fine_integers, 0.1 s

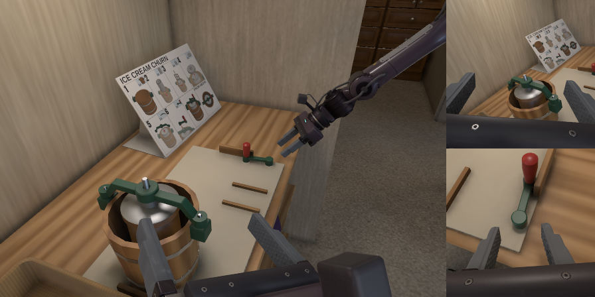R 446 -421 70, 65 28 -71, 39 -92 1, 50. L 408 209 383, 73 -68 -7, -66 -66 -36, 110. Camera 316 388 615, 32 -76 -56, -93 -37 -2
44648,-42109,6976,-27150,-5601,-11263,4978,40821,20887,38255,18018,-11311,19431,11000

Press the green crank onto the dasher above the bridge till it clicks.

46203,-41200,5196,-27145,-5614,-11242,4978,40840,20890,38238,18029,-11281,19419,11000
